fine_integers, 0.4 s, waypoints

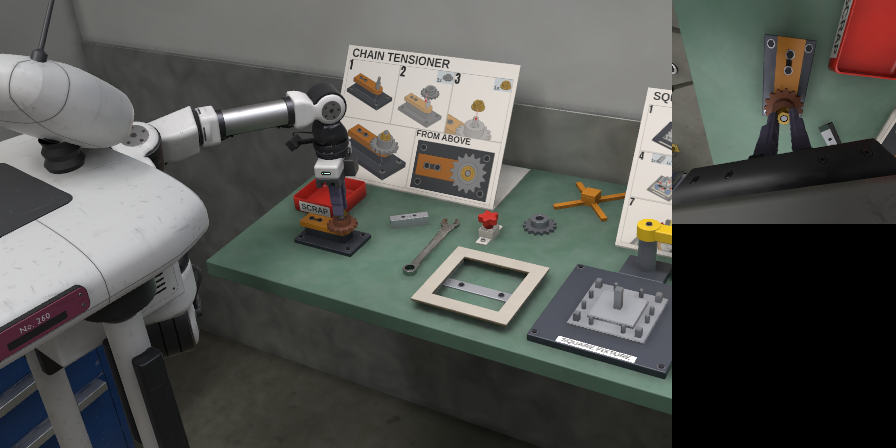R 769 139 87, 1 0 -100, 87 49 1, 16. Base. Camera -322 -1034 1000, 58 63 -51, 68 -72 -12
76922,13900,8748,15852,27078,109,1603,0,0,0

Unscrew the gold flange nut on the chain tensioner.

76893,13992,8644,15852,27078,107,3103,-8,3,1
